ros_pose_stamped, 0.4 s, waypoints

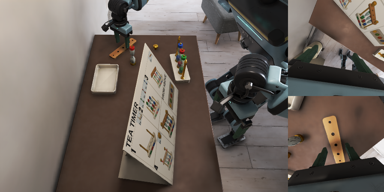R 658 -314 40, 0 0 -100, 51 -86 0, 58. L 494 337 208, 0 0 -100, 0 -100 0, 110. Base. Camera 847 590 809, -19 -56 -80, -94 33 -1
right_pose: {position: {x: 0.6579, y: -0.3135, z: 0.0400}, orientation: {x: 0.964, y: 0.267, z: -0.003, w: 0.001}}
right_gripper: {position: 0.0577}
left_pose: {position: {x: 0.4942, y: 0.3371, z: 0.2076}, orientation: {x: -1.000, y: 0.000, z: 0.000, w: 0.000}}
left_gripper: {position: 0.1100}
base: {forward: 0.0000, left: 0.0000, turn_left: 0.000}

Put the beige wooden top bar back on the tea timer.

right_pose: {position: {x: 0.6575, y: -0.3135, z: 0.0138}, orientation: {x: 0.964, y: 0.267, z: -0.003, w: 0.003}}
left_pose: {position: {x: 0.4942, y: 0.3373, z: 0.2075}, orientation: {x: -1.000, y: 0.000, z: 0.000, w: 0.000}}
base: {forward: 0.0000, left: 0.0001, turn_left: 0.000}
